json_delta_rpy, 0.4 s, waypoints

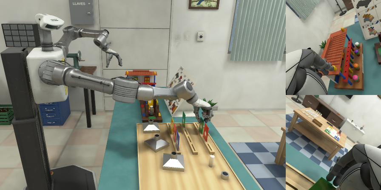R 836 -457 102, 10 -3 -99, 95 -29 10, 18, tips 16 33 134, 26 68 136, 7 68 135, -11 44 71. L 512 332 265, 0 0 -100, -97 -26 0, 104, tips 9 10 133, 25 -112 135, 6 -113 135, -11 -113 131. Base. Camera 153 -1310 649, 33 87 -36, 94 -34 1

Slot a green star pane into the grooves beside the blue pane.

{"right": {"position": {"x": 0.3, "y": 0.2, "z": -5.3}, "rotation": {"roll": 0.0, "pitch": -0.1, "yaw": 0.0}, "grip": 0.03, "thumb": {"thumb_x": 1.5, "thumb_y": 7.3, "thumb_z": 0.0}, "index": {"index_x": 0.1, "index_y": -10.0, "index_z": 0.1}, "middle": {"middle_x": 0.0, "middle_y": -8.6, "middle_z": 0.1}, "ring": {"ring_x": 0.0, "ring_y": 0.0, "ring_z": -0.3}}, "left": {"position": {"x": -0.1, "y": 0.0, "z": 0.0}}, "base": {"forward": 0.0, "left": -0.1, "turn_left": 0.0}}
